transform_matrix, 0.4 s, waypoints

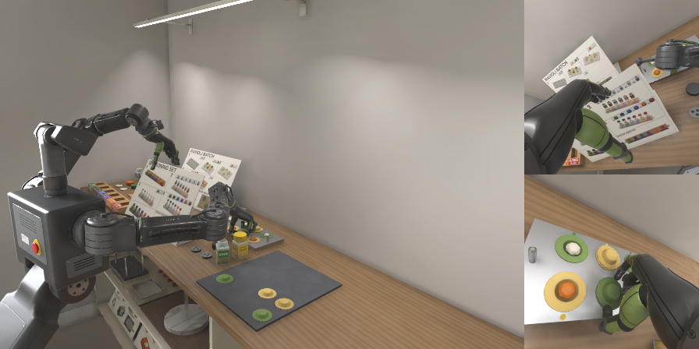R 637 -234 19, 0 1 -100, 78 -63 0, 31, tips 15 16 108, 16 78 109, 6 45 64, -10 42 57, -22 41 53. L 427 -12 317, 0 0 -100, -100 0 0, 96, tips 15 12 123, 21 -106 124, 4 -106 125, -13 -107 122, -28 -104 102. Base. Camera -457 -1135 645, 78 58 -25, 60 -80 3
right matrix: 0.631 0.776 0.004 0.637 0.776 -0.631 0.005 -0.234 0.006 0.000 -1.000 0.019; gripper: 0.031; thumb: 0.015 0.016 0.108; index: 0.016 0.078 0.109; middle: 0.006 0.045 0.064; ring: -0.010 0.042 0.057; little: -0.022 0.041 0.053
left matrix: 0.002 -1.000 -0.002 0.427 -1.000 -0.002 0.001 -0.012 -0.001 0.002 -1.000 0.317; gripper: 0.096; thumb: 0.015 0.012 0.123; index: 0.021 -0.106 0.124; middle: 0.004 -0.106 0.125; ring: -0.013 -0.107 0.122; little: -0.028 -0.104 0.102
base: 0.000 0.000 0.000

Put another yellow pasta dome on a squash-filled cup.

right matrix: 0.630 0.776 0.006 0.633 0.776 -0.630 -0.004 -0.237 0.001 0.007 -1.000 0.044; gripper: 0.035; thumb: 0.015 0.012 0.112; index: 0.015 0.081 0.113; middle: 0.006 0.044 0.071; ring: -0.010 0.039 0.061; little: -0.021 0.039 0.056
left matrix: 0.001 -1.000 -0.001 0.427 -1.000 -0.001 0.000 -0.012 0.000 0.001 -1.000 0.317
